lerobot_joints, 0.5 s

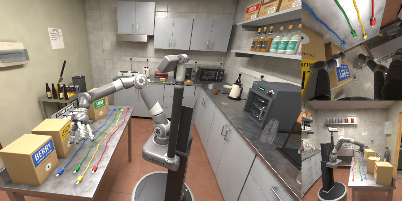R joints 15 30 55 94 2 68 -164, 490 412 158, -23 64 -74, -94 6 34, 39, tips 0 -33 176, 30 124 158, 0 30 178, -30 124 157. Torso joints 613. Base. Camera -214 890 736, 37 -85 -37, -91 -41 4
{"j1.pos": 15.2, "j2.pos": 29.7, "j3.pos": 55.0, "j4.pos": 94.0, "j5.pos": 1.6, "j6.pos": 68.1, "j7.pos": -163.7, "grip.pos": 26, "thumb_x.pos": 0.0, "thumb_y.pos": -32.5, "thumb_z.pos": 176.1, "index_x.pos": 30.3, "index_y.pos": 123.5, "index_z.pos": 158.1, "middle_x.pos": 0.0, "middle_y.pos": 29.7, "middle_z.pos": 178.3, "ring_x.pos": -30.3, "ring_y.pos": 124.5, "ring_z.pos": 156.9, "t1.pos": 612.9, "forward.pos": 0.0, "left.pos": 0.0, "turn_left.pos": 0.0}

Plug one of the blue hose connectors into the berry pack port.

{"j1.pos": 15.2, "j2.pos": 29.5, "j3.pos": 55.1, "j4.pos": 93.5, "j5.pos": 1.4, "j6.pos": 68.8, "j7.pos": -163.6, "grip.pos": 26, "thumb_x.pos": 0.0, "thumb_y.pos": -31.7, "thumb_z.pos": 176.1, "index_x.pos": 30.3, "index_y.pos": 125.4, "index_z.pos": 156.6, "middle_x.pos": 0.0, "middle_y.pos": 30.5, "middle_z.pos": 177.9, "ring_x.pos": -30.3, "ring_y.pos": 125.3, "ring_z.pos": 156.8, "t1.pos": 561.3, "forward.pos": 0.0, "left.pos": 0.0, "turn_left.pos": 0.0}
